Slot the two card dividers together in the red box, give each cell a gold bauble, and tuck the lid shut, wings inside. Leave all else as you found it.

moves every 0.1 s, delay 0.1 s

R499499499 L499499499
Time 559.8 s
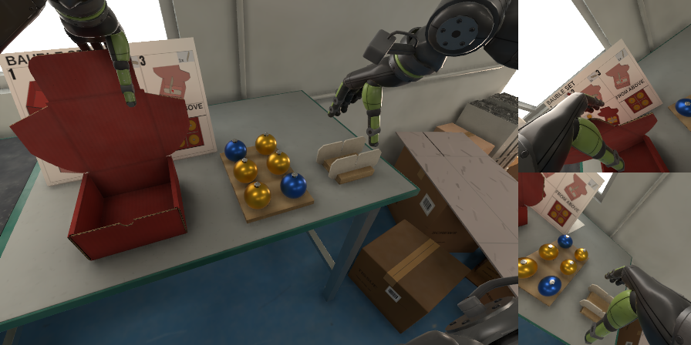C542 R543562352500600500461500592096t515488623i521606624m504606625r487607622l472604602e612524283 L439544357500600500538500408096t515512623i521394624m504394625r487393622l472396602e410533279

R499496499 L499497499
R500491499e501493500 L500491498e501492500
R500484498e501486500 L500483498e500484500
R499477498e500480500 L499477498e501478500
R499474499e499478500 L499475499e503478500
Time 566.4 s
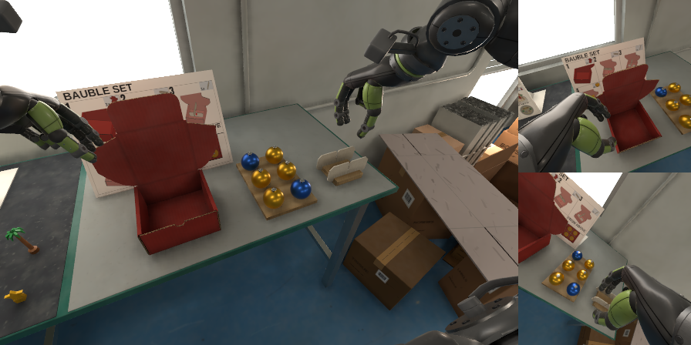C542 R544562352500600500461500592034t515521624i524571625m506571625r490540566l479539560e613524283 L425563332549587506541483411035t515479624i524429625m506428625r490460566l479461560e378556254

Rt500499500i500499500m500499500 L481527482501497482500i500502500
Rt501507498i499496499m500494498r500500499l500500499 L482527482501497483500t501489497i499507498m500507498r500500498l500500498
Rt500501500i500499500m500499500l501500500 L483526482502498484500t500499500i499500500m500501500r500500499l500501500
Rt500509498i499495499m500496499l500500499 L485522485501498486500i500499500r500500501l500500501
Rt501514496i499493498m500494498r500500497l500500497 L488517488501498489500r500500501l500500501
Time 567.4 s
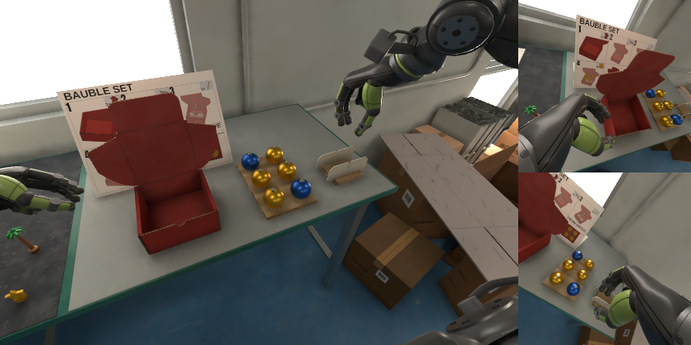C542 R544562352500600500461500592027t515526624i523568625m506568625r490540566l479539559e613524283 L414580321578561512537469412029t515476624i523431625m506431625r490460566l478461560e369575225

hold
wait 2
R500498498 L500499498
hold
L500498498
hold
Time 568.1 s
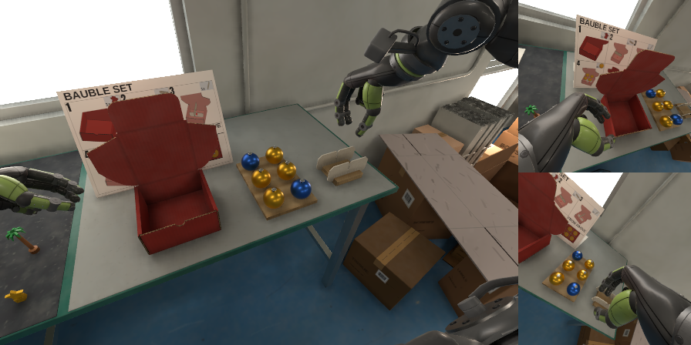C542 R544562352500600500461500592028t515525625i523568625m506568625r490540566l478539559e613524283 L414580321578561512537469412029t515476624i523431625m506431625r490460566l478461560e369575225

L500499499
hold
R501499500
R504499503501500500500
R510501508502501501500
R517504515503502502500e507522503
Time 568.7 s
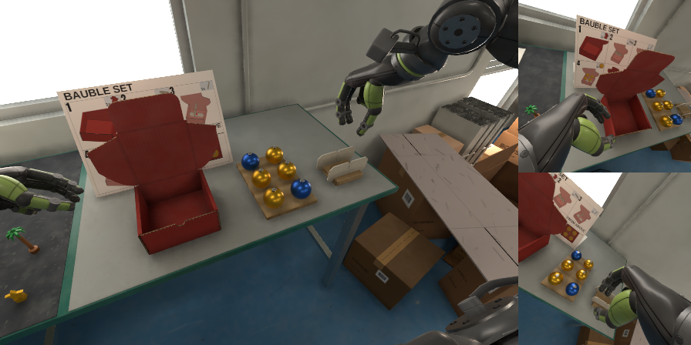C542 R545562353500600501461499592028t515525625i523568625m506568625r490540566l478539559e613525283 L414580321578561512537469412029t515476624i523431625m506431625r490460566l478461560e369575225

R523507521503502502500e509533506
R527513525503502502500
R529520528503502502500
R528528528502502501500e502548512
R523535528501502500500e497550514
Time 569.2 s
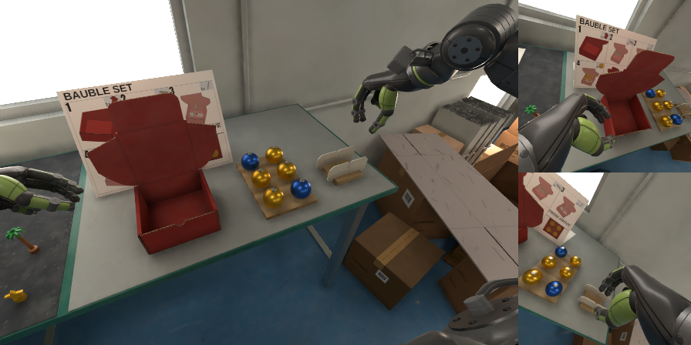C542 R558569367496600506465493593028t515525625i523568625m506568625r490540566l478539559e617543286 L414580321578561512538469412029t515476624i523431625m506431625r490460566l478461560e369575225

R517540526499501499500e492548516
R511543523498500498500e488547516
R503543520498498498500e484544516
R496541516498497498500e482539515
R492534512498497497500e483531512
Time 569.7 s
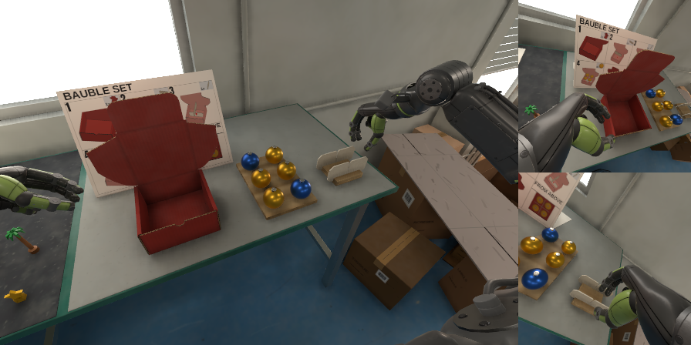C542 R565592380497600503464496593028t515525625i523568625m506568625r490540566l478539559e612569294 L414580321578561512538469413029t515476624i523431625m506431625r490460566l478461560e369575225

R491528508498498497500e485523511
R493518505499498498500e489516507
R496509502
R498502500
hold
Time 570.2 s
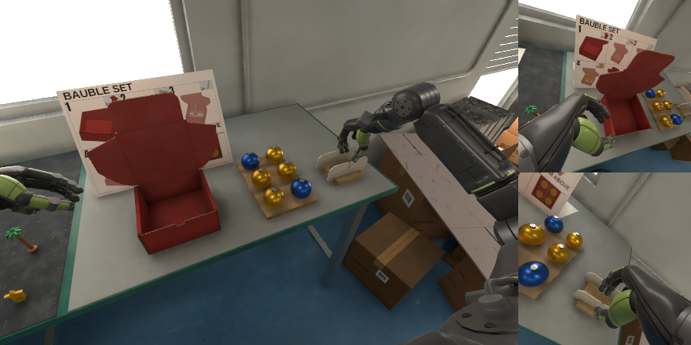C542 R562604384500600500460500592028t515525625i523568625m506568625r490540566l478539559e605580299 L414580321578561512538469412029t515476624i523431625m506431625r490460566l478461560e369575225

hold
R500509505
R500519510
R500524510
R501524507
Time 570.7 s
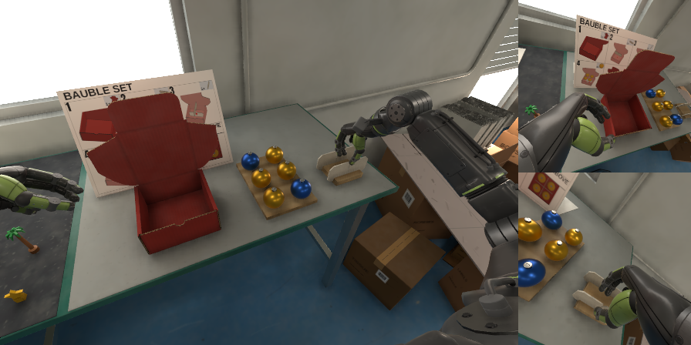C542 R562609387500600500461500592028t515525625i523568625m506568625r490540566l478539559e603583300 L414580321578561512538469413029t515476624i523431625m506431625r490460566l478461560e369575225

R501522503
R500518499
R500510498
R500503499
hold
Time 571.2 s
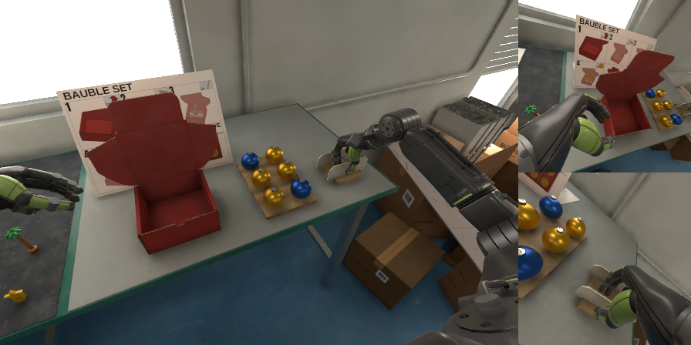C542 R562619388500600500460500592028t515525625i523568625m506568625r490540566l478539559e602587299 L414580321578561512538469412029t515476624i523431625m506431625r490460566l478461560e369575225

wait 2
Rt500506500i500496501m500496501
hold
Rt500506500i500495500m500495500
Rt500505500i500493500m500494500
Rt500505500i500493500m500494500
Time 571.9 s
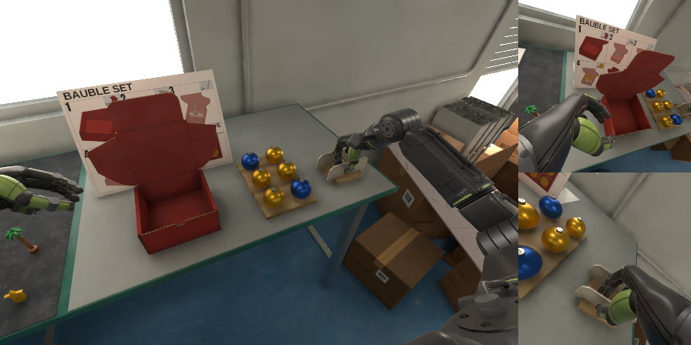C542 R562619388500600500461500592019t515530625i523565626m506564626r490540566l478539559e602587299 L414580321578561512538469413029t515476624i523431625m506431625r490460566l478461560e369575225

Rt500505500i500494500m500495500
Rt500505500i500493500m500494500
Rt500505500i500493500m500494500
Rt500505500i500493499m500494500
Rt500505500m500495500
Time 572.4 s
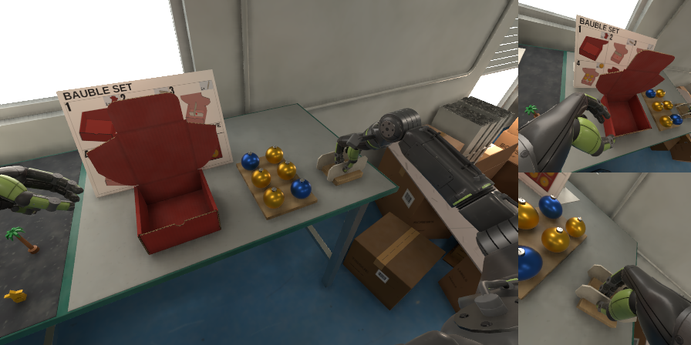C542 R562619388500600500461500592002t515538625i524555627m506555626r490540566l478539559e602587299 L414580321578561512537469412029t515476624i523431625m506431625r490460566l478461560e369575225

Rt500506498i499496498m500498498
Rt501512495i498494498m500496497r500500497l500500498
Rt502516493i498492497m500494496l501500497
Rr500500497
Ri498491497m499493497r500500497l501501497
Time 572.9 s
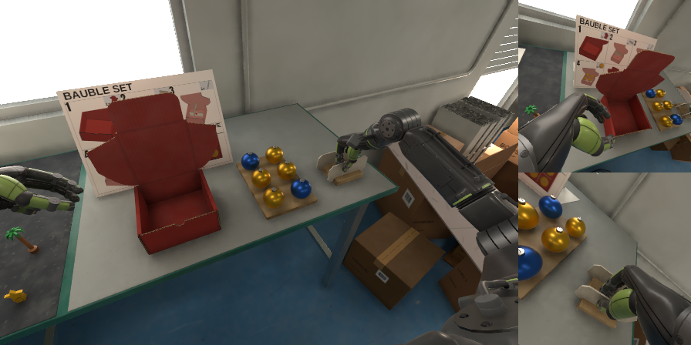C542 R562619388500600500461500592000t515539624i524553626m506553625r490540564l479539558e602587299 L414580321578561512538469413029t515476624i523431625m506431625r490460566l478461560e369575225

R499494499r500500497
R499485499r500500497l500501498
R496474497500498500500r500500497l500500498
R489467495500495500500
R480462492500491500500r500501497l500501498
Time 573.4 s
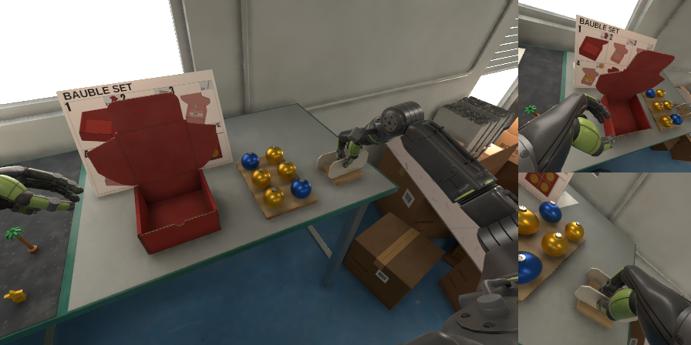C542 R561613388500600500460500591000t515539624i524552626m506553625r490540560l479540554e602585300 L414580321578561512537469412029t515476624i523431625m506431625r490460566l478461560e369575225

R473460489500488501500
R466466486500485501500
R460475483500483501500r499501499l500501499
R456485482500482501500
R454493481500482501500
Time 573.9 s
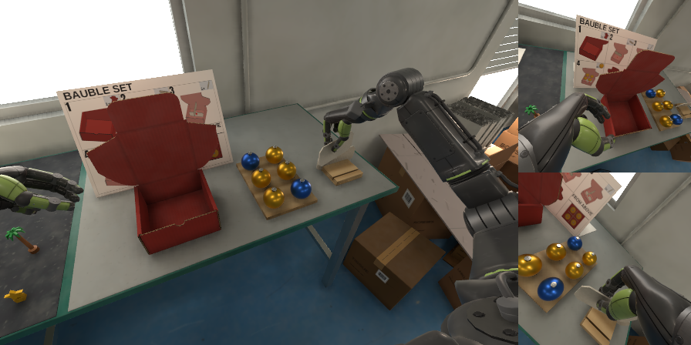C542 R546596382499600500439499579000t515539624i524552626m506553625r490541557l478541552e597582307 L414580321578561512538469413029t515476624i523431625m506431625r490460566l478461560e369575225

R453498481500482501500r500502499
R454499481500482501500
R454498481500482501500
R454498480500482501500
R453499480501482501500
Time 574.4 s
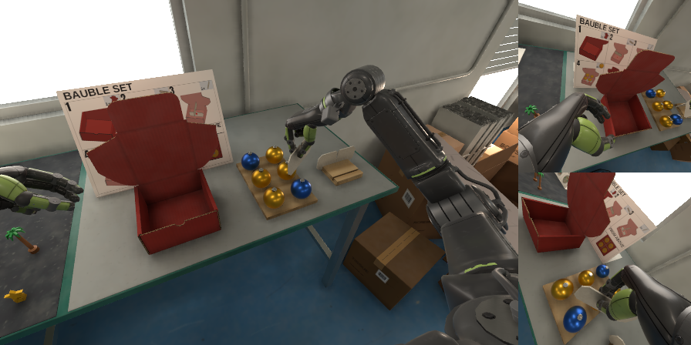C542 R520594372498600500416498554000t515539624i524552626m506553625r490543556l478542551e586586314 L414580321578561512537469412029t515476624i523431625m506431625r490460566l478461560e369575225

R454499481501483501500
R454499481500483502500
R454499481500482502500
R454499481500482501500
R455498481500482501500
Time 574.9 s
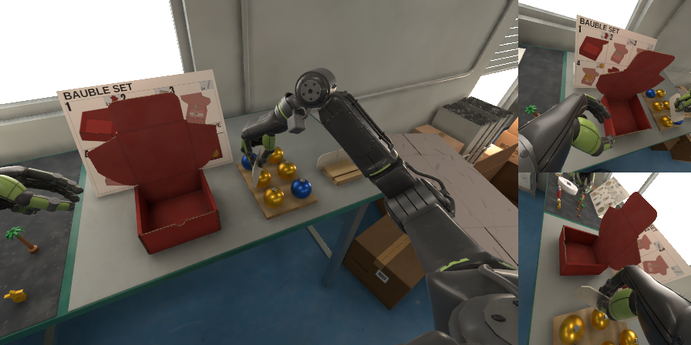C542 R495594363496600500403496523000t515539624i524552626m506553625r490543556l478542551e570588321 L414580321578561512537469412029t515476624i523431625m506431625r490460566l478461560e369575225

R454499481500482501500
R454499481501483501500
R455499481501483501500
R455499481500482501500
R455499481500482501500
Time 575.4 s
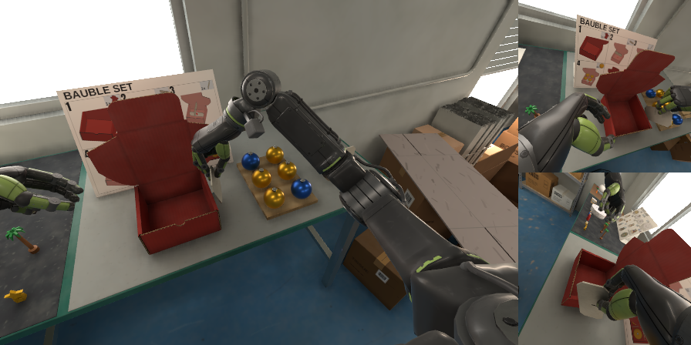C542 R469594353496600499401496489000t515539624i524552626m506553626r490543556l478542551e549587326 L415580321578561512537469412029t515476624i523431625m506431625r490460566l478461560e369575225

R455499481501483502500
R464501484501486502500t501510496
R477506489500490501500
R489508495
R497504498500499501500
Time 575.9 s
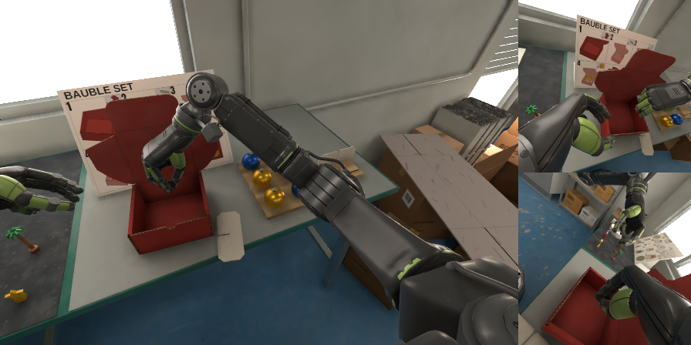C542 R448596345495600498408495461000t515544623i524550625m506550625r490543556l478542551e530583326 L415580321578561512537469412029t515476624i523431625m506431625r490460566l478461560e370575225

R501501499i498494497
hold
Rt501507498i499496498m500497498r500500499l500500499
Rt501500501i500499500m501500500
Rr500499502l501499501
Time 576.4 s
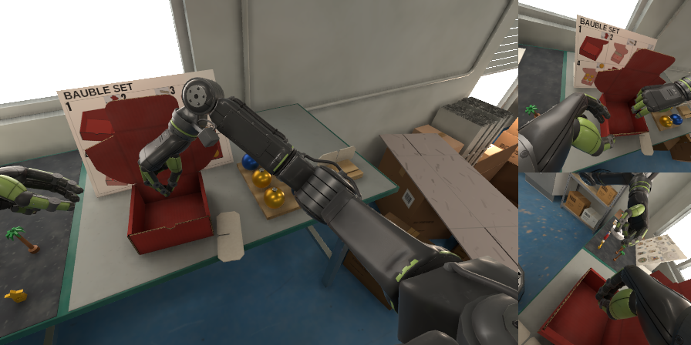C542 R447597344494600498408494461000t515543623i524550625m506551625r490543555l478542551e529584325 L415580321578561512537469412029t515476624i523431625m506431625r490460566l478461560e370575225

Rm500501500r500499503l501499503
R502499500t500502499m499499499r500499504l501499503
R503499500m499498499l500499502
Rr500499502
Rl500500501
